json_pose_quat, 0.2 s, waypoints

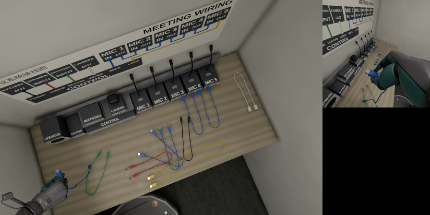R 617 3 492, 45 2 -90, -4 -100 -4, 0, tips 15 37 121, 16 62 122, 7 32 76, -8 29 71, -16 29 62. Base. Camera 546 -397 1404, 17 -7 -98, -42 -91 0
{"arm": {"position": [0.617, 0.003, 0.492], "rotation": [0.013, -0.973, 0.022, -0.228], "gripper": 0.000, "thumb": [0.015, 0.037, 0.121], "index": [0.016, 0.062, 0.122], "middle": [0.007, 0.032, 0.076], "ring": [-0.008, 0.029, 0.071], "little": [-0.016, 0.029, 0.062]}, "base": [0.000, 0.000, 0.000]}

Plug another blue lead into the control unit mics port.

{"arm": {"position": [0.619, -0.010, 0.537], "rotation": [0.007, -0.971, 0.030, -0.237], "thumb": [0.019, 0.066, 0.106], "index": [0.021, 0.033, 0.110], "middle": [0.007, 0.032, 0.075], "ring": [-0.009, 0.029, 0.068], "little": [-0.015, 0.029, 0.064]}}
